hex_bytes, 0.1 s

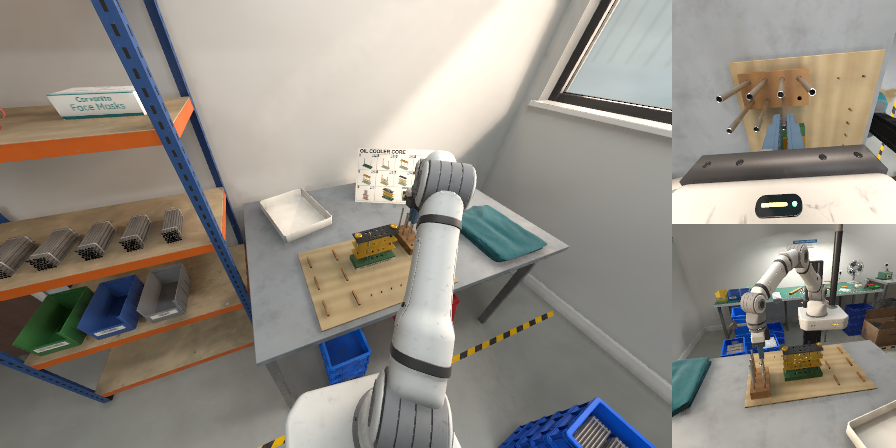R 317 578 719, 1 100 0, 36 0 -93, 7. Base. Camera 1559, 0 64 77, 100 0 0

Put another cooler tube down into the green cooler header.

8017FE7BB800800800FF0800800800
